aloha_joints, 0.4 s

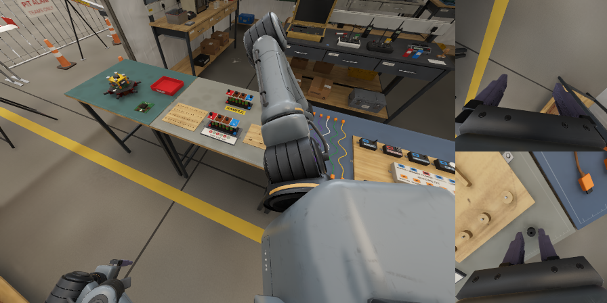R joints 148 63 81 129 40 -7 36, -75 -523 42, 0 0 -100, -69 73 0, 31. L joints 28 -8 -29 79 22 -108 9, 534 30 20, 0 0 -100, 0 100 0, 94. Torso joints 443. Base. Head -85 55. Camera 166 -72 716, 5 -57 -82, -100 -8 0
[0.482, -0.143, -0.504, 1.374, 0.377, -1.884, 0.150, 1.00, 2.588, 1.096, 1.412, 2.252, 0.699, -0.114, 0.620, 0.32, 0.443, 0.000, 0.000, 0.000, -1.490, 0.964]

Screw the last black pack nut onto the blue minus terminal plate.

[0.482, -0.143, -0.504, 1.374, 0.377, -1.883, 0.150, 1.00, 2.599, 1.149, 1.452, 2.216, 0.660, -0.148, 0.635, 0.32, 0.443, 0.000, 0.000, 0.000, -1.488, 0.964]
